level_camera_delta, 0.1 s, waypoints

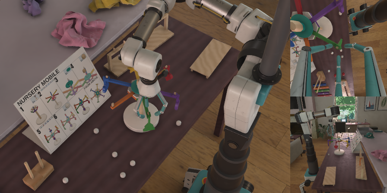R 5 1314 937, 0 100 3, 22 3 -97, 47, tips 0 -31 199, 25 15 200, -25 15 199. Base. Camera 1574, -1 79 61, 100 1 0

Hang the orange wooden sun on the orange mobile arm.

R509476553500500500499t500501500i501500500m499500500 B500500500
